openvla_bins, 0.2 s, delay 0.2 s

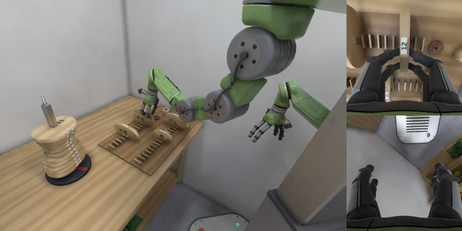R 470 107 824, -8 84 53, -98 3 -20, 126, tips 18 -74 147, 18 74 147, -18 74 147, -18 -74 147. L -155 -10 988, -26 76 59, 48 -43 76, 11, tips 19 14 146, 18 -14 146, -18 -14 146, -18 14 146. Base. Camera 637, 8 -84 -53

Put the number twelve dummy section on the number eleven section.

128 128 128 128 128 128 255 128 128 128 128 128 128 128 128 128 128 128 128 129 102 109 126 128 130 0 128 128 128 128 128 128 128 128 128 128 128 128 128 128 128
